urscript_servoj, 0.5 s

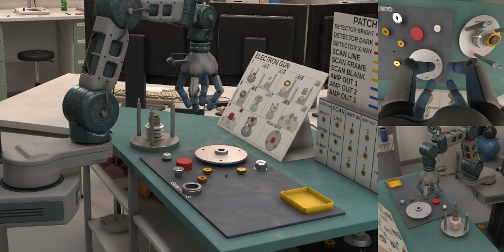R joints -25 -7 12 92 0 75 -32, 533 270 169, 1 0 -100, 44 90 1, 45, tips 0 -32 157, 32 0 157, 0 32 157, -32 0 158. Torso joints 586. Base. Camera 216 -1446 625, 16 94 -29, 99 -16 2
servoj([-0.4306, -0.1249, 0.2156, 1.6023, -0.0010, 1.3166, -0.5585])
rq_move(183)
set_thumb([0.000, -0.032, 0.157])
set_index([0.032, 0.000, 0.157])
set_middle([0.000, 0.032, 0.157])
set_ring([-0.032, 0.000, 0.158])
set_torso([0.586])
set_base([0.000, 0.000, 0.0000])

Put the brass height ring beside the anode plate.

servoj([-0.6384, -0.1918, 0.1435, 1.6626, -0.0062, 1.3351, -0.2495])
set_base([0.000, 0.000, 0.0003])
